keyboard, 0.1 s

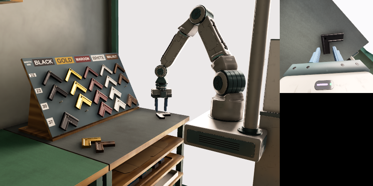R 127 399 1487, 0 100 1, 98 0 21, 42. Camera 449, 0 20 98, 100 -1 0

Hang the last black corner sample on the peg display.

> f5
